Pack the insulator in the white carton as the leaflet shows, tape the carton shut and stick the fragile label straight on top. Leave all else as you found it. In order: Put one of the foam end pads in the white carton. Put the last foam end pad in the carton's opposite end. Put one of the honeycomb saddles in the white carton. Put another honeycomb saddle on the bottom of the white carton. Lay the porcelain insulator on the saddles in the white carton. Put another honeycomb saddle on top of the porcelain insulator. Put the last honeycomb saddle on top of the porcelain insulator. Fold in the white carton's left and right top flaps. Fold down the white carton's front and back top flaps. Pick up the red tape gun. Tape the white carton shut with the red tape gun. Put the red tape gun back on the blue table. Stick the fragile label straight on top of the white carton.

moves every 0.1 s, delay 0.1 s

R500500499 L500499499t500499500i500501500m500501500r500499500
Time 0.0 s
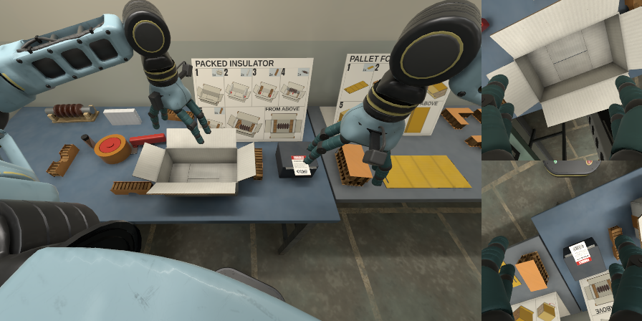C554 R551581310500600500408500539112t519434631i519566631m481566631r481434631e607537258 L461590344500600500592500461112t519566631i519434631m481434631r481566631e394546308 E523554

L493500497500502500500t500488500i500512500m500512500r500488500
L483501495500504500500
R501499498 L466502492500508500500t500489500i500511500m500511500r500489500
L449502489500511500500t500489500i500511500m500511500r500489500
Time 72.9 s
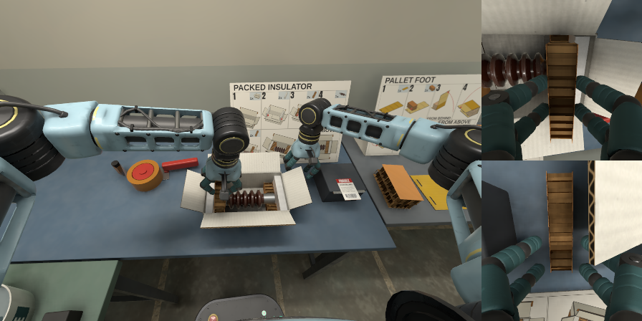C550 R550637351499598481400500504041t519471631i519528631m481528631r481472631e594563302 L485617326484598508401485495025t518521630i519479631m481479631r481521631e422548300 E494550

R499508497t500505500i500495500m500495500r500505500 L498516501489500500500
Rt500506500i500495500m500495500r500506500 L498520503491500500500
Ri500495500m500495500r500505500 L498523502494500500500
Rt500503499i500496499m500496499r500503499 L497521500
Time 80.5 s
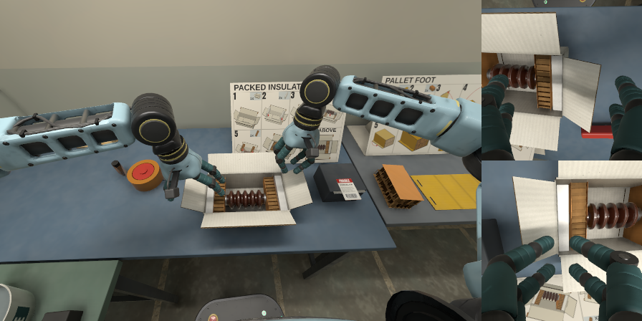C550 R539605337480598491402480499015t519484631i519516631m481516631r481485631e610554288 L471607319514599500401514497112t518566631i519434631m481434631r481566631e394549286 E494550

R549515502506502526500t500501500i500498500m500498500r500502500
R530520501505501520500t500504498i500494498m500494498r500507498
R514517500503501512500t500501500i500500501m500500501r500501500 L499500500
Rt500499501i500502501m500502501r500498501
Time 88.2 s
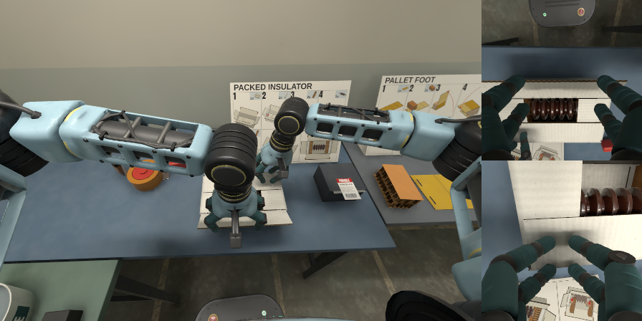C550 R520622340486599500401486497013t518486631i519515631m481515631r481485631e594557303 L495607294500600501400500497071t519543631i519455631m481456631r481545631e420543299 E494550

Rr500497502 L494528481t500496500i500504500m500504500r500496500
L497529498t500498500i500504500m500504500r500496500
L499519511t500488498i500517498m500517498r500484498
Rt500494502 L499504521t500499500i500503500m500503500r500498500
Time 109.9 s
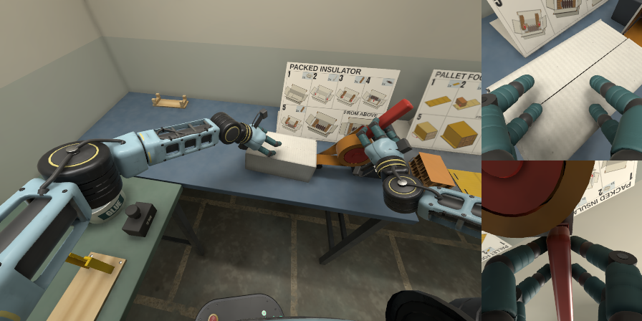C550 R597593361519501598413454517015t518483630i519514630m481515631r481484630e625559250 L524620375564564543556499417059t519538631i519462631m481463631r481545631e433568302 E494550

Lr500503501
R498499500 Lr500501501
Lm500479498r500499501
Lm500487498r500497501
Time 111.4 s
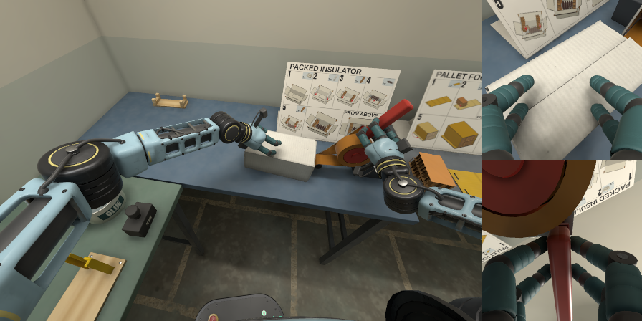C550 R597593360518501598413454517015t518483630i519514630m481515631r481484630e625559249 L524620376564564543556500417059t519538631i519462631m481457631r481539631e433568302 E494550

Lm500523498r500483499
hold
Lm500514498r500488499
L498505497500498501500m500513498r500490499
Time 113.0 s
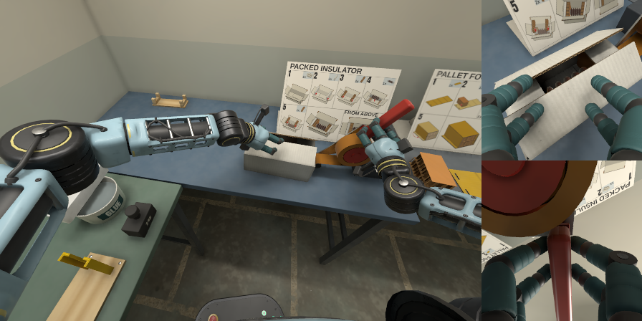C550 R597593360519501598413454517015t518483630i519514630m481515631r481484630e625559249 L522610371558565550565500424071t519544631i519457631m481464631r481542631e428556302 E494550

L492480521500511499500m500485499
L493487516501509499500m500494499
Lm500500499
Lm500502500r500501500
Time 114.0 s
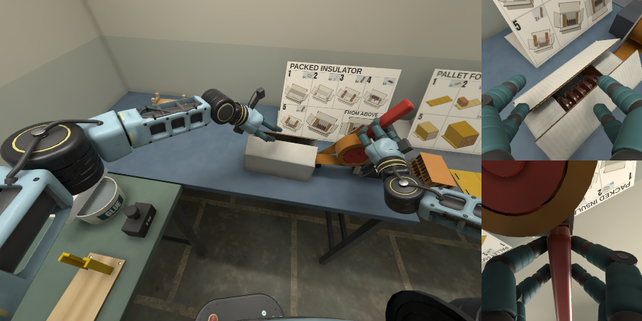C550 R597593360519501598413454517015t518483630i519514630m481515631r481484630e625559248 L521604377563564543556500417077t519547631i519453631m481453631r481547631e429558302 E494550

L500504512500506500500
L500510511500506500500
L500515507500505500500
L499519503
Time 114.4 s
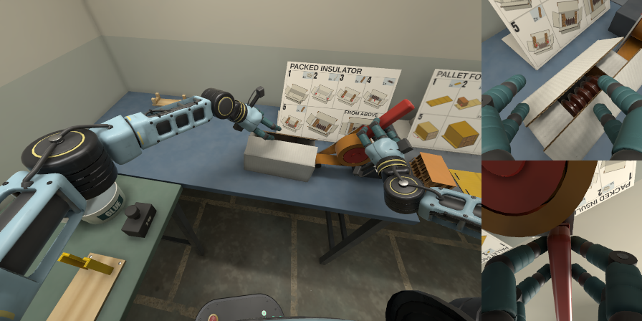C550 R597593360519501598413454517015t518483630i519514630m481515631r481484630e625559248 L521607380565565539552500414077t519547631i519453631m481453631r481547631e432562302 E494550

L499520500
L499519499e508509499
L499519498
L499519498
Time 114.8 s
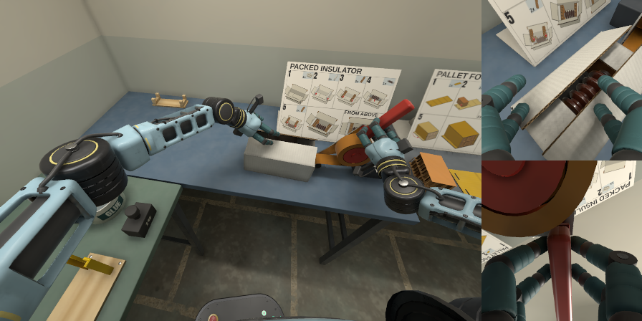C550 R597593360519501598413454517015t518483630i519514630m481515631r481484630e625559249 L521614381566564538550500414077t519547631i519453631m481453631r481547631e436567302 E494550

L498520498
L496519497
R498498500t501529486i499463475r500541470 L495516497
R496497499501501501500 L495513497
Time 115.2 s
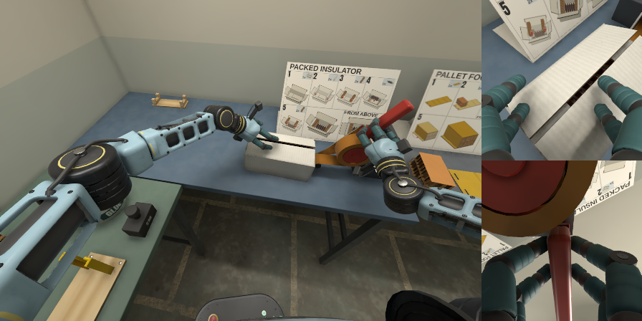C550 R597593360519501598413454517015t518483630i519514630m481515631r481484630e625559249 L521619381566564539550500414077t519547631i519453631m481454631r481548631e436569302 E494550

R492495499501503501500 Lr500499500
R490494499
R488493499500504501500
R488493498500504501500
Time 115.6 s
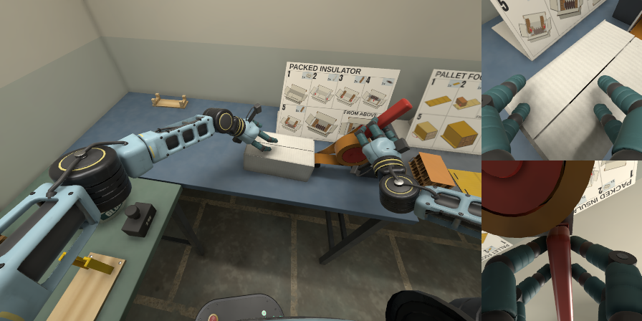C550 R595592360522500598413454519015t519482631i519513630m481516631r481485630e624559252 L520620381566564539550500414077t519547631i519453631m481454631r481547631e435570302 E494550

R488493498 Lm500498501
R490494499501502502500i499465476 Lr500499501
R493496499
R495497500 Lm500498500
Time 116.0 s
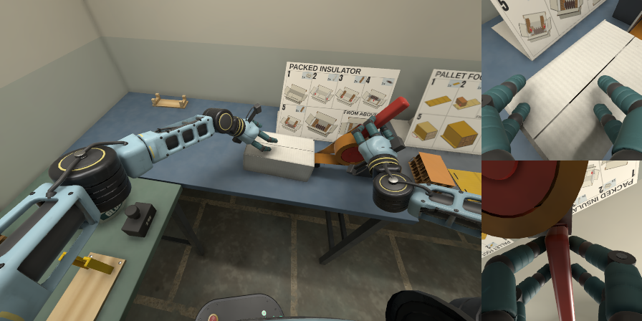C550 R593591360525501597413455522015t518481631i519513630m481516631r481485630e624558254 L520620381566564539551500414077t519547631i519453631m481454631r481547631e435570302 E494550

hold
hold
R494491501501500503500 Lm500497500
R493485501501500502500
R492479501501500501500
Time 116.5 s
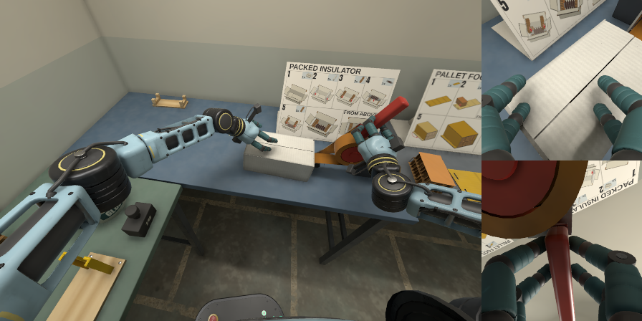C550 R592590360525501597413456523015t518481631i519513630m481516631r481485630e624558254 L520620381566564539550500414077t519547631i519453631m481454631r481547631e435570302 E494550

R491478501500499500500t501530484i499466477m499458467 Lm500497499
R489479502500499498500
R485480503499499495500
R478480505498499490500 Lm500497500r500501500
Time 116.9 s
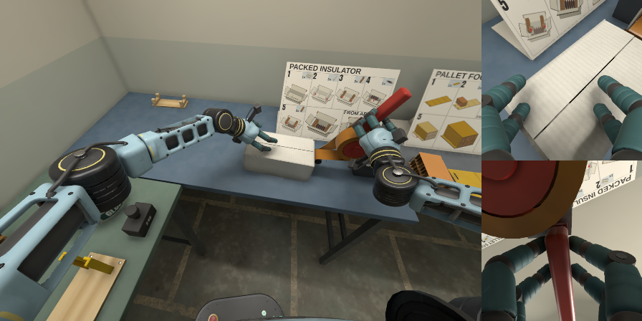C550 R590584360525501597411460523015t518481631i519513630m481516630r481485630e624558254 L520620381566564539550500414077t519547631i519453631m481454631r481547631e435570302 E494550

R472480506497500485500 Lr500501500
R468482507496500482500 Lm500496500r500501500
R466484508495500481500 Lr500501500
R465487508495499480500
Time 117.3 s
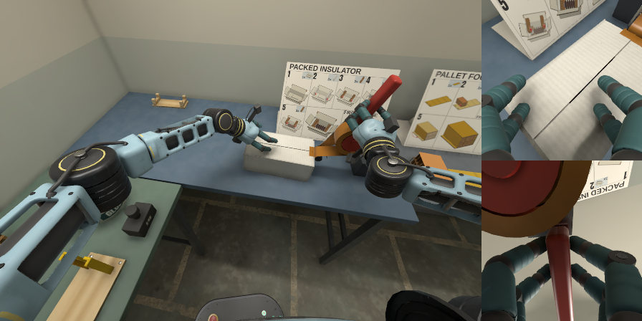C550 R582578362526500597406479525015t518482630i519513630m481515630r481484630e623557262 L520620381566564539550500414077t519547631i519453631m481453631r481547631e435570302 E494550

R465490509495499480500i499464476m499459469r499541470
R463492509496499483500e486492540
R461495510497500487500e481491542
R458496510498500489500e477490545
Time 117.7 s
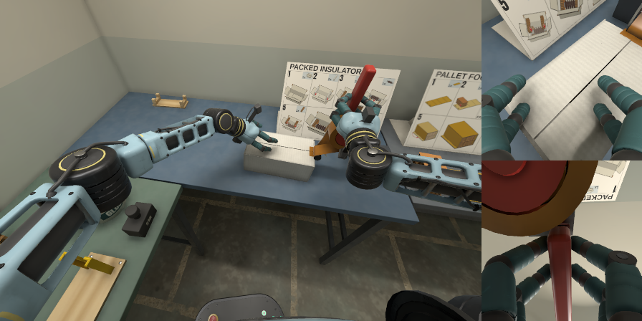C550 R571575365525500597403501525015t519483630i519514630m481515630r481484630e618555274 L520620381566564539550500414077t519547631i519453631m481454631r481547631e436570302 E494550

R458498510498500491500 L496504498500499500500t500494500i500505500m500504500r500495500
R461498509498499493500 L496498494501496499500t500488500i500511500m500512500r500489500
R466498508499499496500t501530485i499466477m499457468r499539471 L495493489502491499500t500488500i500511500r500488500
R472499506 L493492483503485497500t500488500i500511500m500512500r500488500e476473502
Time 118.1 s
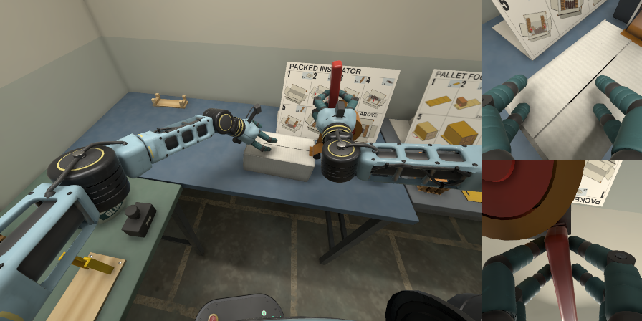C550 R559574369526500597404515525015t518481630i519512630m481517630r481486630e611552287 L520620380566564541553500415064t519539631i519459631m481457631r481544631e432568302 E494550

R477500503 L493493477504482495500t500488500i500512500m500512500r500488500e475479500
R482503502500500502500i499463475m499458468r499540470 L493497472505479494500t500488500i500512500m500512500r500488500e472502494
R482503503 L494499469506475492500t500488500i500512500m500512500r500488500e474532488
R480503505499500500500 L494497470509471491500t500488500i500513500m500512500r500488500e481554482
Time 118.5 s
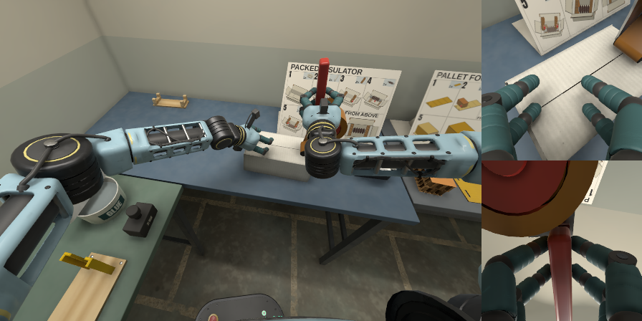C550 R553574370525500597404516525015t519483630i519514630m481516630r481485630e608552291 L518619374559560554567501425041t519527631i519470632m481469631r481531631e426564301 E494550

R479503506 L494496469512468491500t500495500i500513500m500512500r500487500e494568476
R477503506499500499500 L495498467514467492500t500495500i500506500m500507500r500494500e508574470
R476503505499500499500 L498505464515468492500t500497500i500506500m500505500r500494500e522574465
R473503506499500498500 L503511464515472493500t500496499i500506498m500505498r500495498e531569461
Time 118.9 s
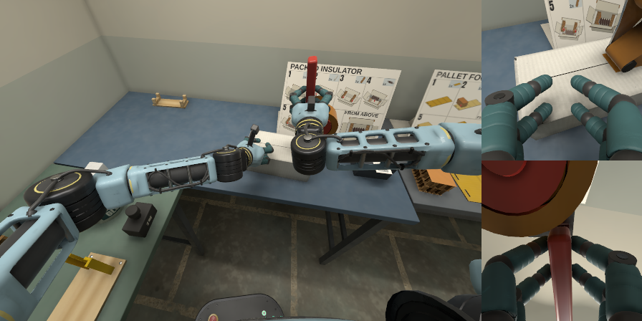C550 R545573373525500597405517525015t519483630i519514630m481516630r481485630e600551299 L516618363539547579589501455017t519516631i519483632m481483631r481518631e424589292 E494550

R468504507499500497500 L512518468514482494500t500499500i500503500m500501500r500498500e533559460
R464504509498500495500 L519521475512492495500t500499500i500501500m500502500r500498500e531547463
R460505509498499494500 L523518482508499497500e527533470
R459505510498499494500 L524512488505502499500e523522477
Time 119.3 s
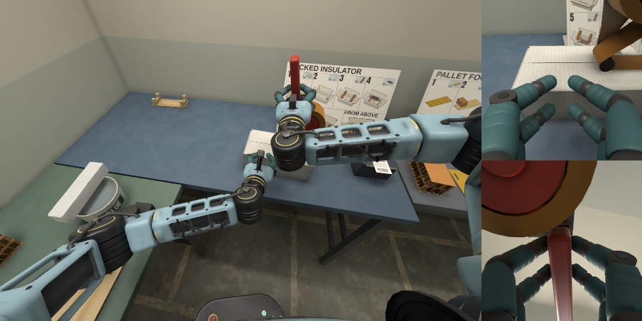C550 R535574376526500597406522525015t519483630i519514630m481516630r481485630e590551306 L520623353526532591596500473011t519514631i519487631m481485631r481515631e433606280 E494550

R458505510498499494500 L524504491502504500500e521515483
R458505510498500495500 L524499494501505500500e519511486
R459505509498500495500 L523494496500506500500e518508489
R460505508498500495500 L522490499499507501500e517505492
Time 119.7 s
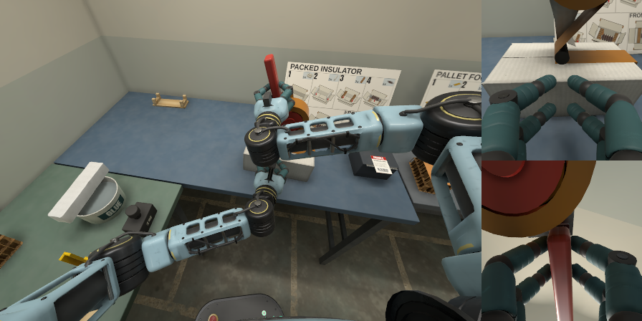C550 R523574379525500597408529524015t519483630i519514630m481516630r481485630e580551310 L527625351529529591595500469011t519514631i519486631m481486631r481514631e439610276 E494550

R464505507498499495500 L521485501498507501500e517503494
R467505507498499495500 L519482505498507501500e517500498
R470506507498499495500 L517482512498506500500
R470506507498500495500 L516484519498505500500
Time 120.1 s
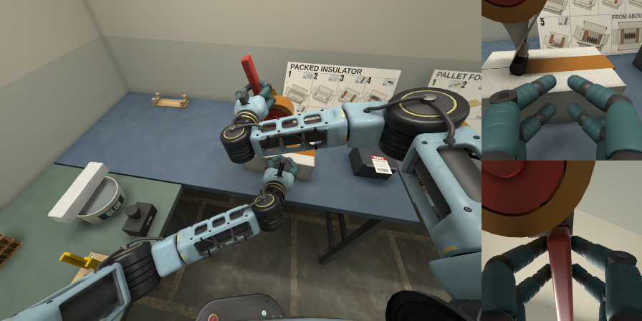C550 R510575382525500597410538523015t519483630i519514630m481516630r481485630e566552314 L536620351537532588592500461011t519514631i519486631m481486631r481514631e446611274 E494550

R471506507499500495500 L513490526498503501500
R469507507498500494500 L509499526498501501500
R466508507498499493500 L505507519
R460510508497499491500 L502511509
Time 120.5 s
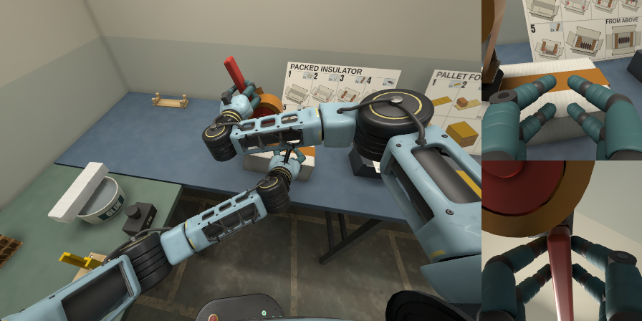C550 R500577385526500597414546523015t519483630i519514630m481516630r481485630e555554314 L540618359539534586591500459011t519514631i519486631m481486631r481514631e451607277 E494550

R453513510497499489500e450508493 L500510503
R449514511497499487500 L499505500
R452513510497499488500
R459513509497500489500
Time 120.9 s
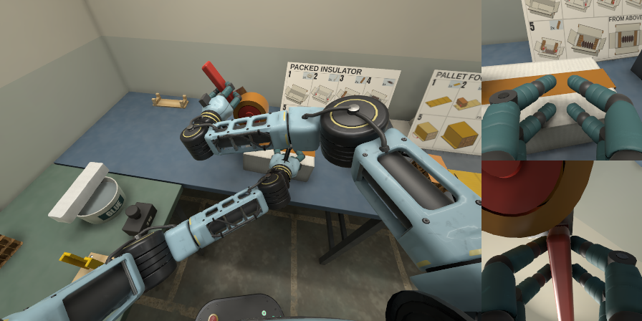C550 R487580388525500597421557521015t519483630i519514630m481516630r481485630e542556313 L541620361539534586591500459011t519514631i519486631m481486631r481514631e452607277 E494550

R470516507497500490500
R480519504497500490500
R490518502497499489500t500525487i499459472m499458468r499541470
R498517500497499488500
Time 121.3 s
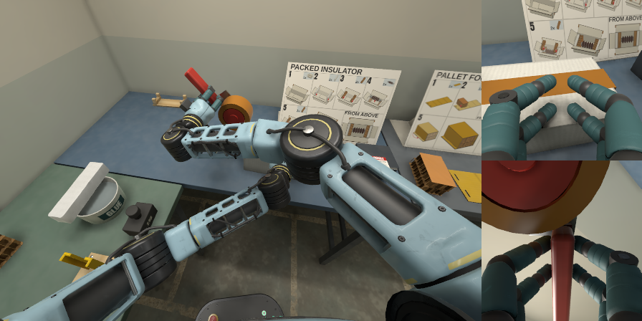C550 R475586391526500597430569519015t519485630i519516631m481515630r481484630e527562307 L541620361539534586591500458011t519514631i519486631m481486631r481515631e453607277 E494550

R503514499497499487500
R505512498497500488500 Lr500499500
R504512499
R504511499
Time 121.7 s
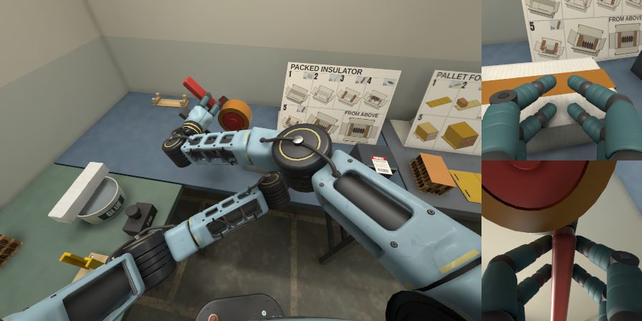C550 R475591391525500597438577516015t520486629i519518631m481515630r481484630e526564306 L541620361539534586591500458011t519514631i519486631m481486631r481515631e452607277 E494550

Lm500499501
R503503499499500497500t499522488
hold
Lm500498501
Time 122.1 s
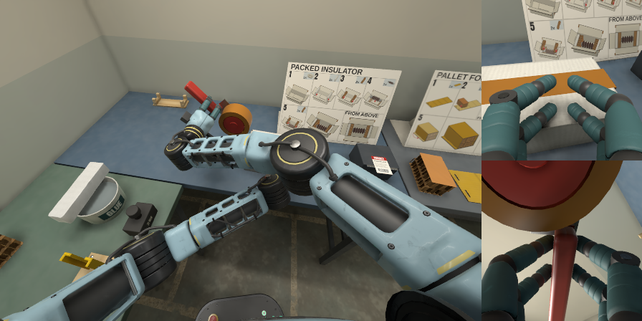C550 R475594391525500597439578515015t520487629i519518631m481515630r481484630e526566306 L541620361539534586591500458011t519514631i519486631m481487631r481515631e453607277 E494550

Lr500498500
Lr500498499
R507498499500501499500 Lr500497499
R511495498501501503500
R518491496502501509500 Lm500497500
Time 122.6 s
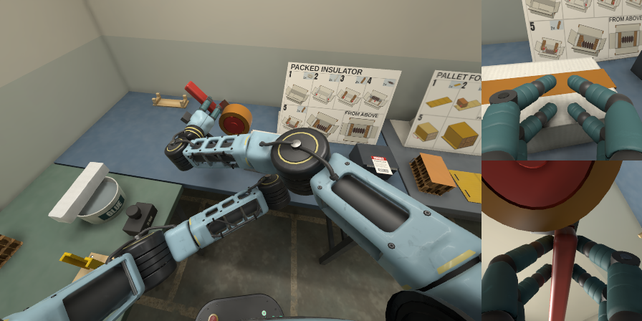C550 R476594390525500597437576516015t520487629i519518631m481515630r481484630e527565306 L541620361539534586591500458011t519514631i519486631m481487631r481515631e453607277 E494550

R525487494503500513500
R527486494503500514500
R525487495503501512500e526489511 Lr500497499
R519491496502501508500t499522489i500457471m500459469e517491507
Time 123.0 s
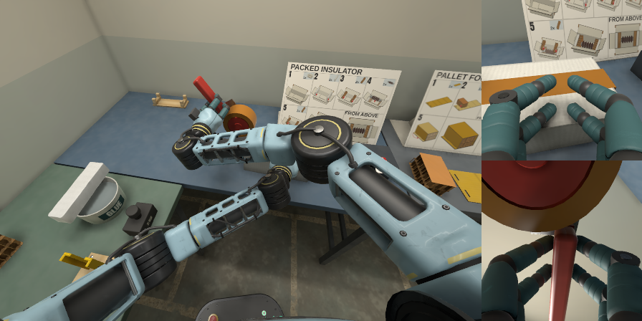C550 R483590389524501597425564518015t520487629i519518631m481515630r481484630e537562311 L541620361539534586591500458011t519514631i519486631m481486631r481514631e452607277 E494550

Lm500498501
hold
hold
hold
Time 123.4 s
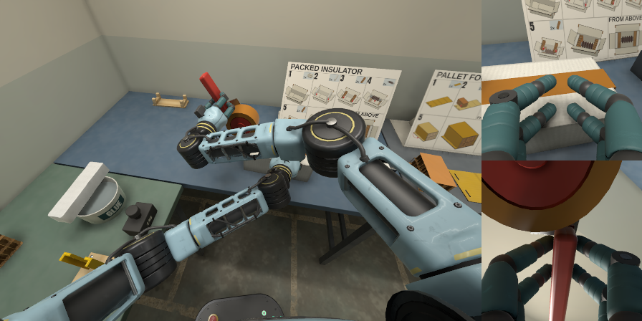C550 R485589388524501597422559519015t519487630i519518631m481515630r481484630e539560312 L541620361539534586591500458011t519514631i519486631m481486631r481514631e453607277 E494550

R494499501
R485498503 L499502498
R476495504 L497496492
R473489504500500499500t499523488i500457469r500542469 L495490485499502501500m500498501e488502501
R482474501501499502500 L498488481499509501500e480499505
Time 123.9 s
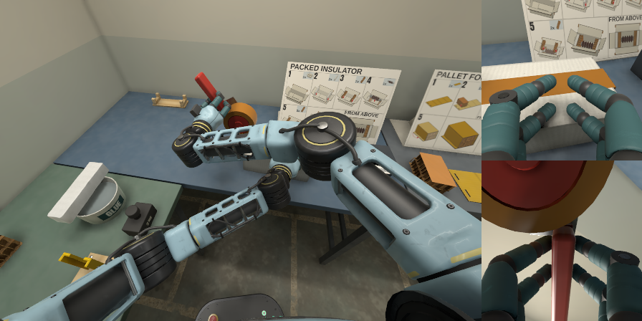C550 R481588389525501597422560519015t519486630i519517631m481515630r481484630e534561310 L540620360539534586591500459011t519514631i519486631m481485631r481513631e452607277 E494550

R496457498502499505500 L504491481498519502500m500501500r500501501e473493512
R509442496502500507500 L510496482496529503500r500502501e467484521
R517437496501501510500 L510498482495535505500e460472531
R525442499497504516500 L496492479494537507500e448458536
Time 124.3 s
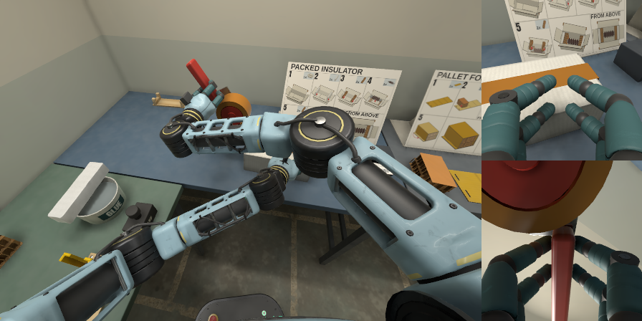C550 R478577389524501597419556520015t519486630i519517631m481515630r481484630e533556310 L542617354552537577583501444011t519514631i519486631m481485632r481513631e445606279 E494550

R530453502491508523500 L477485475493535508500e439446536
R533471503487512529500 L459477471492530510500
R533488502484514532500 L448473469492525511500
R532503499484516532500 L442472470491520512500
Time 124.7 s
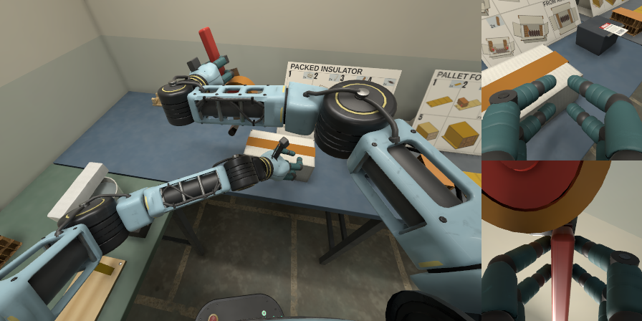C550 R486562390530514594410537523015t519485630i519516630m481515630r481484630e542548312 L537614346573547549555502417011t519514631i519486631m481485632r481514631e426592290 E494550

R530511497484518532500 L439473473491516513500i500501500m500502500r500499500
R528517493484520532500 L434477478490509513500e449455490
R525520490484521531500 L430480483490502514500
R523523487485523530500t500526487i500459471m500459470r500541470 L425485489489494515500
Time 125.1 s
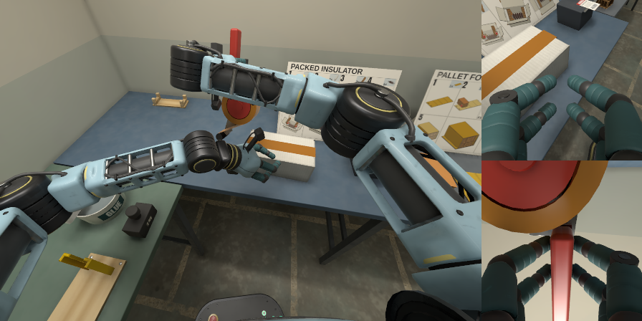C550 R498566389536547580408503539015t519485630i519516630m481515630r481484630e547551313 L514605337572563530538500408010t519514631i519487631m481487632r481513631e402572289 E494550

R520523484485524530500 L423489493489488516500
R517524481486525529500e505510502 L422492497488483516500
R515525479486526528500 L422493499489481516500
R512526478485528527500 L422493499489480516500
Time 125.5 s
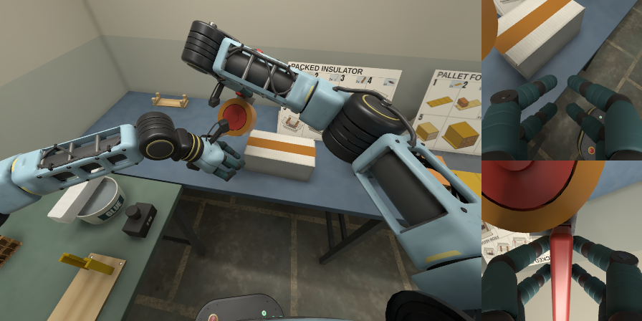C550 R504575383535571561425482564015t519484631i519515630m481515630r481484630e550555313 L489602335556577530551496414010t519514631i519487631m481487631r481513631e390564280 E494550

R510526476485529526500 L422493499489480517500e477480475
R507527475485529525500 L421493500489480517500e481480477
R505527474485530524500e506517499 L421493500489480517500
R502528474484530523500e508511500 L421493500489480517500
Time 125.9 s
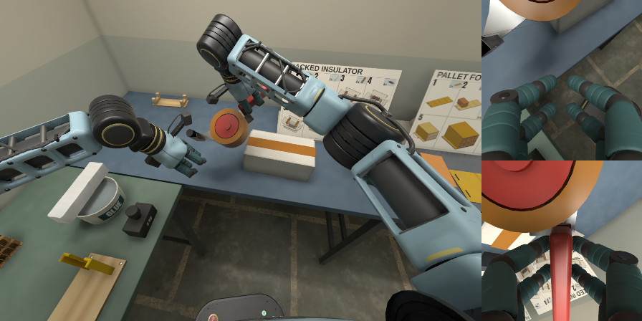C550 R507585376527589538456476587015t519484631i519515630m481515630r481484630e552561313 L462600336534589530569498428010t519514631i519487631m481487631r481513631e382558272 E494550

R500529474483531522500e514506499 L422493500489480517500
R498533474483531521500e517507499 L424493500489481516500
R497535476484530520500e520507499 L429494500490482515500
R497533479486525516500e518506499 L441495500492485513500
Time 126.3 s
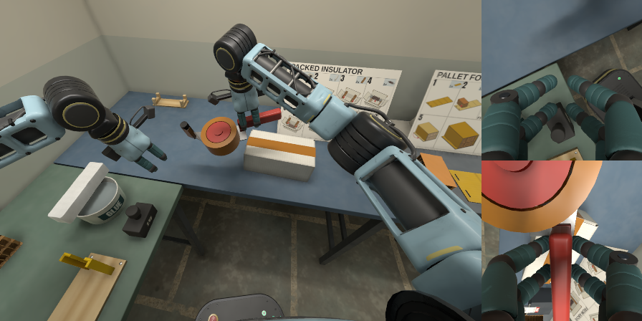C550 R506594368515598516490485598015t519484631i519515630m481515630r481484630e556563313 L439599336515596525581503442010t519514631i519487631m481487631r481513631e379555267 E494550

R498526483488520513500 L456496499494488510500
R499515489 L473497499
R500507494496506505500 L487498499498496504500
hold
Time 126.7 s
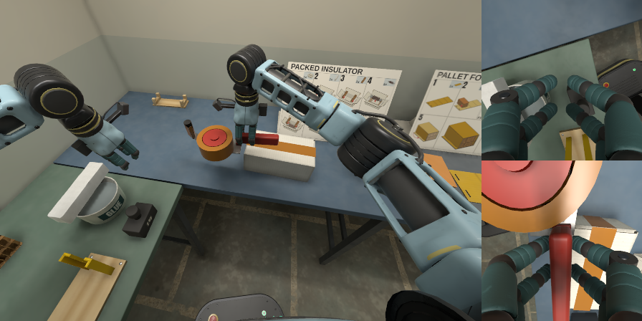C550 R505604362501600500517499599015t519484631i519515630m481515630r481484630e561566313 L422598336500598518588509454010t519514631i519487631m481487631r481513631e378553264 E494550

hold
hold
hold
R501498498500500502500
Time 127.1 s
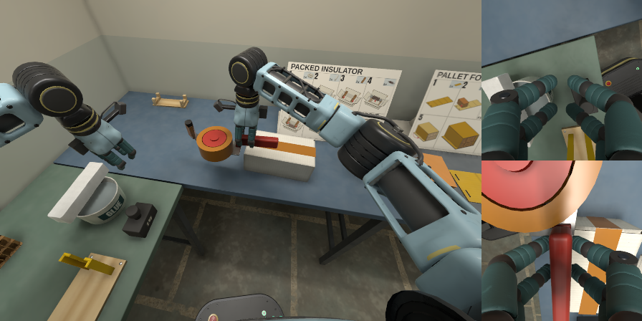C550 R504605362501600499518500598015t519484631i519515630m481515630r481484630e561567313 L421598337498598518589510455010t519514631i519487631m481487631r481513631e378553264 E494550

hold
L502499499
R501498499t500527485m500460471 L503499499
hold
hold
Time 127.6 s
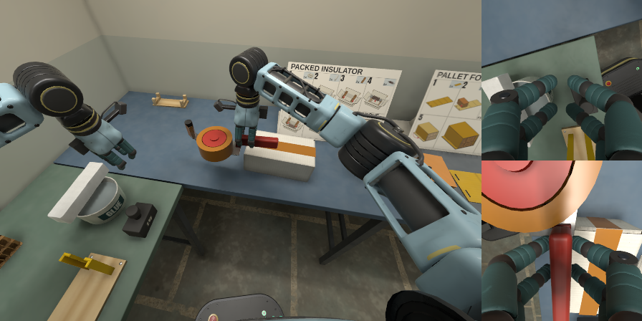C550 R504605361500600499518501598015t519484631i519515630m481515630r481484630e561567313 L421598337498598518589510455010t519514631i519487631m481487631r481513631e378553265 E494550

L501499499
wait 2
B502499501
B509498504
B519496508
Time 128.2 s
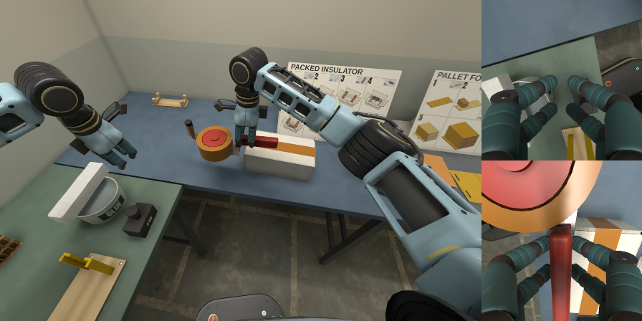C550 R504605362500600500518500598015t519484631i519515630m481515630r481484630e561567313 L421597337498598518589510455010t519514631i519487631m481487631r481513631e378553265 E494550

B528494512
R501500503 B536492515
B543490518
B548489520
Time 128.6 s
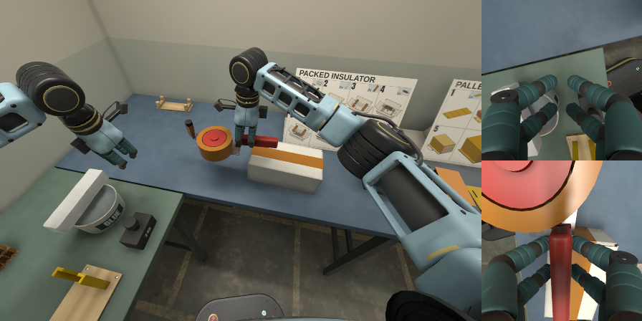C550 R504605362500600499518501598015t519484631i519515630m481515630r481484630e561567310 L421598337498598518589510455010t519514631i519487631m481487631r481513631e379554264 E494550

B551489521
B552489522
B551489522
B548489520
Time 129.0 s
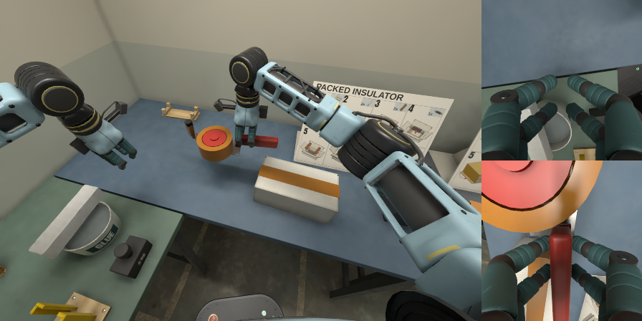C550 R504605362500600499518501598015t519484631i519515630m481515630r481484630e561567312 L421598337498598518589510455010t519514631i519487631m481487631r481513631e378553265 E494550

B543490518
B536492515
B528494512
B519496508
